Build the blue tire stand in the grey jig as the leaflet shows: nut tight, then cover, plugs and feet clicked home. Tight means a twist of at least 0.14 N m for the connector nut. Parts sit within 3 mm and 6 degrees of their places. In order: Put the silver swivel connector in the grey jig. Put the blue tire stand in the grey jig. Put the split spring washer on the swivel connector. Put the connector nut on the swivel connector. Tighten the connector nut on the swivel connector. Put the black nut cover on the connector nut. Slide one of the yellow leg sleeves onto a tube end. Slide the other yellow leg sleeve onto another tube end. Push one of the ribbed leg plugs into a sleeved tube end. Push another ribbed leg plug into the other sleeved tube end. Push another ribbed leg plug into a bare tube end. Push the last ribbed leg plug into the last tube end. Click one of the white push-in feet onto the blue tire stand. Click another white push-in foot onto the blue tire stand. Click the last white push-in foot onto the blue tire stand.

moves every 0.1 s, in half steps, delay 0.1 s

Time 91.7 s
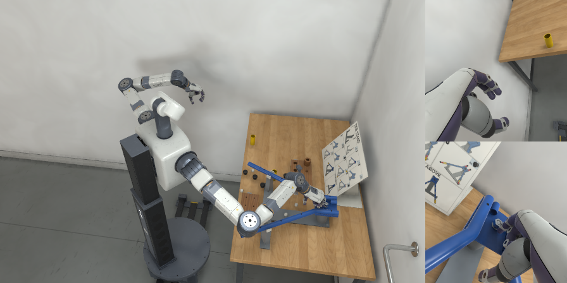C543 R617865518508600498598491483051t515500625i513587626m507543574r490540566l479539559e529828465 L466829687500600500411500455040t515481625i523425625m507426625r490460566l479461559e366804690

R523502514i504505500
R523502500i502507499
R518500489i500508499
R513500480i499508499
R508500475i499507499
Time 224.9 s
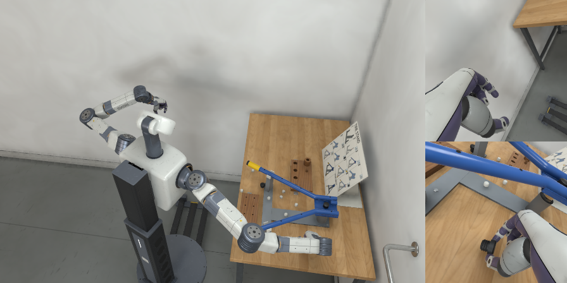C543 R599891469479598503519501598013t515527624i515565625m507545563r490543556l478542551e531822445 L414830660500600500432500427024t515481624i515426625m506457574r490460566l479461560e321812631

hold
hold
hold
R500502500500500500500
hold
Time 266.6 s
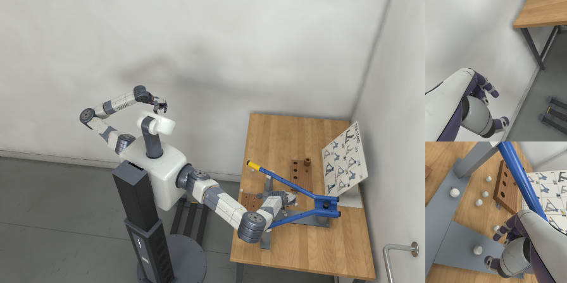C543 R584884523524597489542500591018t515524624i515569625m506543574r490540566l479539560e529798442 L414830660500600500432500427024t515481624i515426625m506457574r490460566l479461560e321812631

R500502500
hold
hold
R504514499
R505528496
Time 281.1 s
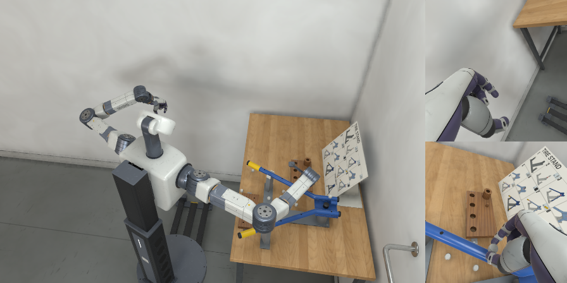C543 R604855541479597514563502578006t515531624i516559625m507545562r490543555l478542551e542805456 L414830660500600500432500427024t515481624i515426625m506457574r490460566l479461560e321812631

hold
hold
hold
R500510500498500501500
R502520499
R502524499
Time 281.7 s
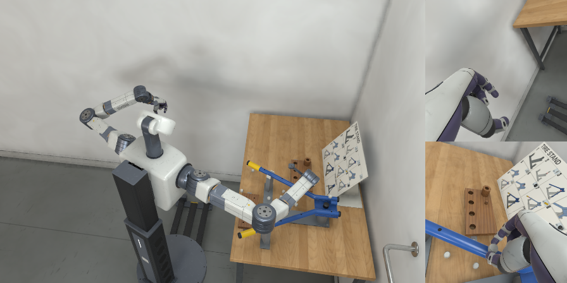C543 R604857540479597514563503577006t515531624i516559625m507545562r490543555l478542551e543805456 L414830660500600500432500427024t515481624i515426625m506457574r490460566l479461560e321812631

R501518502
R500510500
R500504500
hold
hold
R500510500t502521493i503479492m500500502r500499501l501499501
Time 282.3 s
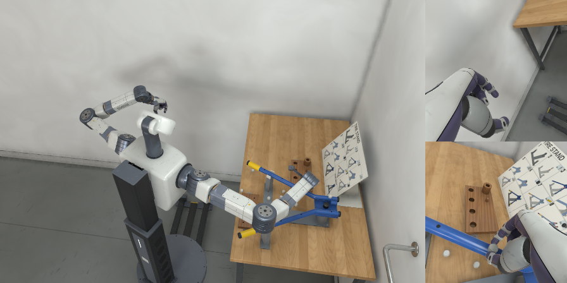C543 R604860540479597514563503577006t515531624i516559625m507545562r490543555l478542551e543805457 L414830660500600500432500427024t515481624i515426625m506457574r490460566l479461560e321812631

R500518500t504534484i506467482r500499502
R500522500t505540479i508462477m500500501r500500501
R500524500t505540479
R500522500i508462477m500500499r500501499
R500520500l500501499
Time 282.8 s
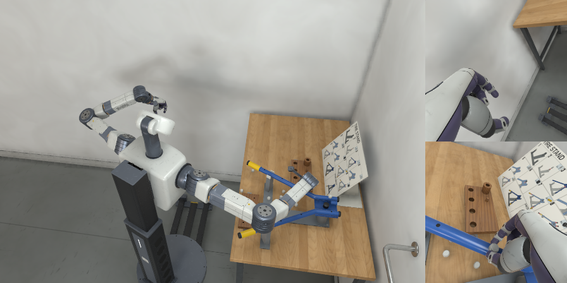C543 R604861540480597515564502577004t516533624i516558625m507545564r490543557l478541552e543805457 L414830660500600500432500427024t515481624i515426625m506457574r490460566l479461560e321812631

R500512500
R502504499
R502496499
R500490500
R500490500
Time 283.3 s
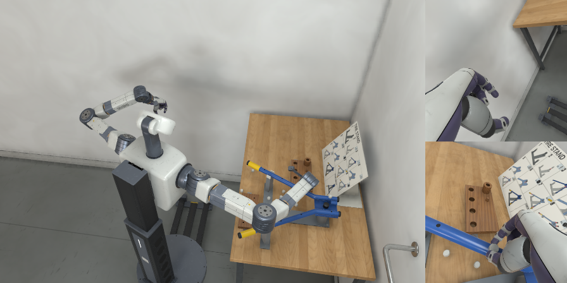C543 R604861540479597514563503577004t515533624i516558625m507545563r490543556l478542551e543805457 L414830660500600500432500427024t515481624i515426625m506457574r490460566l479461560e321812631

hold
hold
hold
hold
hold
R500496500t504530487i506469484
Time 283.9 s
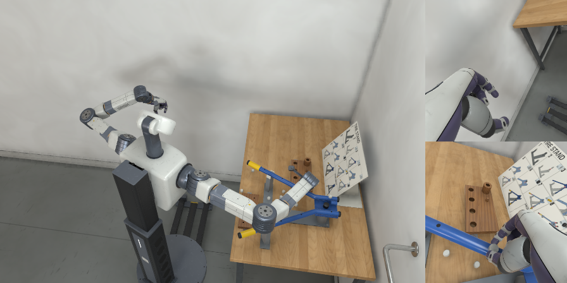C543 R604860540479597514564503577004t515533624i516558625m507545563r490543556l478542551e543805457 L414830660500600500432500427024t515481624i515426625m506457574r490460566l479461560e321812631

R500498500t501511497i502489496
R500500500t500499500i500501500
Rt500497500i500503500
Rt500496500i499505500
Rt500493500i499509500m500500502r500498503l500498503
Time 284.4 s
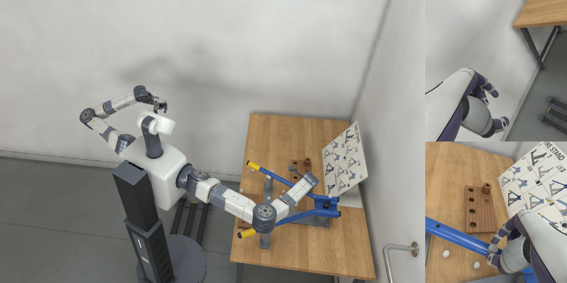C543 R605860541479597514564503577010t515529624i516562625m507545563r490543556l478542551e543805457 L414830660500600500432500427024t515481624i515426625m506457574r490460566l479461560e321812631

Rt500495500i499507500m500499507r500499503l500499503
Rm500499505r500498507l501498505
Rm500498505r500500504l501499503
R500488500i500501500m500499504r500500504
R501468498r500500502l500500502
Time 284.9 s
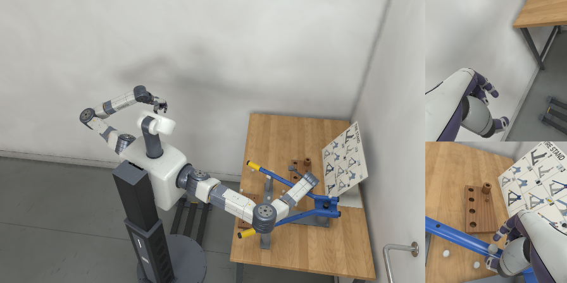C543 R604860540479597514563503577017t515524624i515569625m507542571r490541563l479540556e543805457 L414830660500600500432500427024t515481624i515426625m506457574r490460566l479461560e321812631

R508448498m499500502r500500502
R515438496501500498500m499501502l500500502
R513446496501500496500r500499501
R507468494r500499501l500500501
R482496495501502498500r500499501e486500481
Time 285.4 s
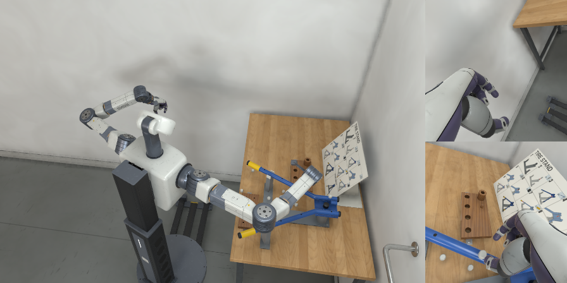C543 R607848540481597514564501577018t515524624i515570625m506543573r490541565l478540559e543804457 L414830660500600500432500427024t515481624i515426625m506457574r490460566l479461560e321812631

R453518494503504497500e473494464
R426534496503506495500l501499501e457486450
R408542497503506495500e450480445
R398550497503508495500e449478450
R396550500503512497500e450476456
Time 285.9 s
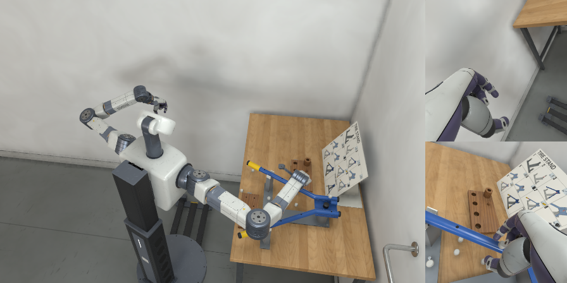C543 R590856539486597517567497574018t515524624i515570625m506543573r490540566l479539560e533801446 L414830660500600500432500427024t515481624i515426625m506457574r490460566l479461560e321812631

R397552504502516501500e460474468
R400554505501518504500e471480479
R408558511501518504500e484490488
R422560518502516506500e499504498
R452562528502514506500
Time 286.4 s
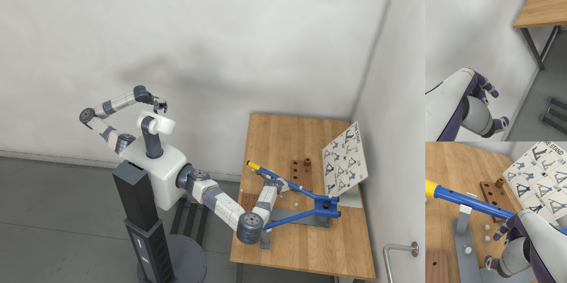C543 R566869540486597520577497564018t515524624i515570625m506543573r490540566l479539560e527798441 L414830660500600500432500427024t515481624i515426625m506457574r490460566l479461560e321812631

R490566540500514506500
R516566541499512504500
R523562531
R515546517m500500501
R506524507
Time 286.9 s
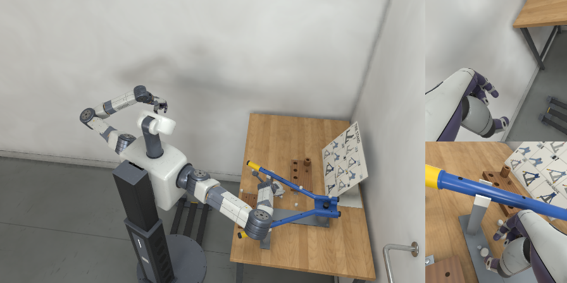C543 R567883548485597521581500558018t515524624i515570625m506543574r490540566l479539560e536803448 L414830661500600500432500427024t515481624i515426625m506457574r490460566l479461560e321812631

hold
hold
hold
R500518500
R499538502
R497548505
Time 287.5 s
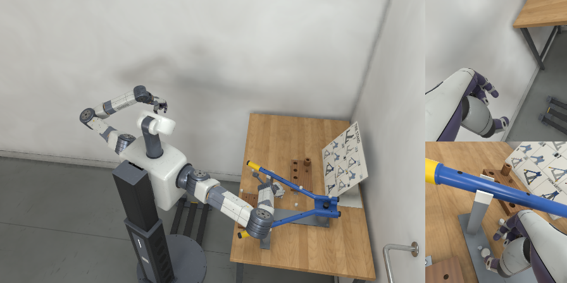C543 R567886549485597521581500558018t515524624i515570625m506543574r490540566l479539560e538804450 L414830660500600500432500427024t515481624i515426625m506457574r490460566l479461560e321812631

R497544505
R497528503
hold
hold
Rt500505500i500495500
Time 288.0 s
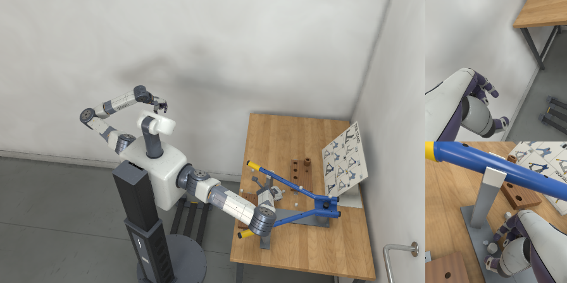C543 R567894549485597521581500558018t515524624i515570625m506543574r490540566l479539560e541806454 L414830660500600500432500427024t515481624i515426625m506457574r490460566l479461560e321812631

hold
Rt500504500i500495500
Rt500504500i500495500
Rt500504500i500495500
Rt500504500i501494500
